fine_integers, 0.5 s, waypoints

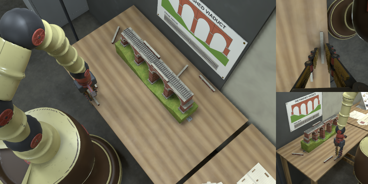R 331 131 42, 0 0 -100, -100 4 0, 22. Base. Camera 223 -429 1298, 22 31 -93, 78 -63 -3
33108,13096,4248,-21721,22682,-33,2204,0,0,0

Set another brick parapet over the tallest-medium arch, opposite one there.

33071,13071,3200,-21714,22673,-43,5,6,21,3
